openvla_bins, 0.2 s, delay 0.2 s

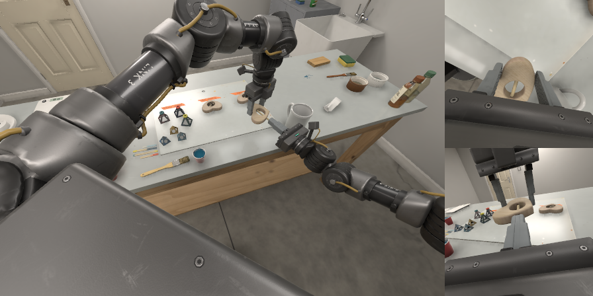R 188 -99 666, -61 -65 45, 79 -49 37, 0. L 133 -159 703, -2 58 82, 77 -52 38, 56. Camera 588, 0 -60 -80

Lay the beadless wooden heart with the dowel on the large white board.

125 127 128 129 126 129 1 128 128 128 128 128 128 107
